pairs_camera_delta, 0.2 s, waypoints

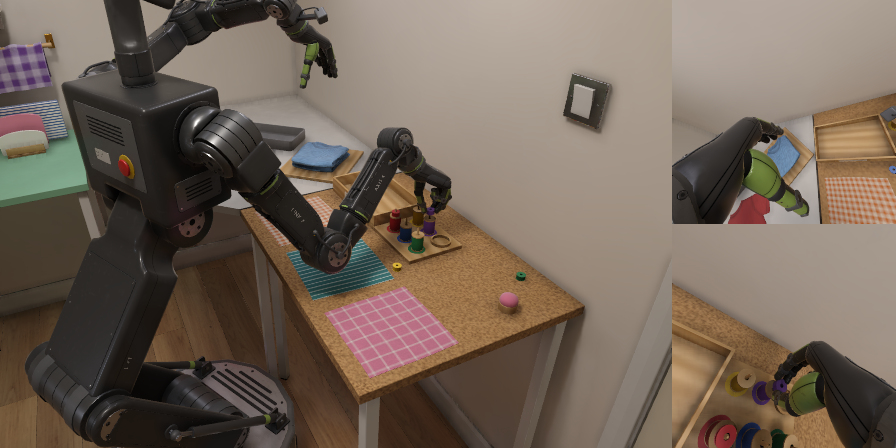R 238 -42 1301, 4 86 50, 96 -16 21, 13, tips 15 32 125, 24 59 125, 7 61 126, -11 43 58, -22 41 53. L -44 -368 1303, 1 85 52, -62 42 -67, 96, tips 15 12 123, 21 -106 124, 4 -106 125, -13 -107 122, -28 -104 102. Base. Camera 731, -1 -85 -52

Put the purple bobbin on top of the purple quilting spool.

R: position x=+0 y=+3 z=+2 grip=-13 thumb thumb_x=+0 thumb_y=+9 thumb_z=-2 index index_x=+0 index_y=-2 index_z=-1 middle middle_x=-1 middle_y=-7 middle_z=-3 ring ring_x=+0 ring_y=+0 ring_z=+0 little little_x=+1 little_y=+0 little_z=-1 | L: position x=+0 y=+0 z=+0 rotation rx=+0.0 ry=+0.0 rz=-0.1 | base forward=+0 left=+0 turn_left=+0.0
